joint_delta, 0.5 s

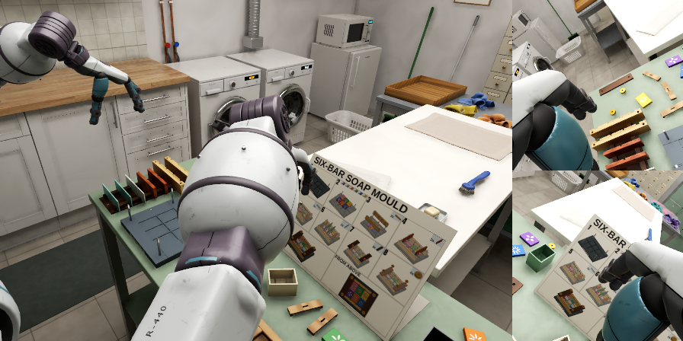R joints 17 115 42 107 98 -69 35, 706 -408 286, 0 0 -100, 100 0 0, 119, tips 21 -14 152, 30 130 154, 6 130 155. L joints 154 50 -75 116 88 -100 65, 644 155 342, 0 0 -100, -100 0 0, 119, tips 21 14 152, 30 -130 154, 6 -130 154. Torso joints 257. Base. Camera 189 -755 728, 66 54 -52, 65 -75 4

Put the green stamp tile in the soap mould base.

L500500500500500500500469i492500499m502573454
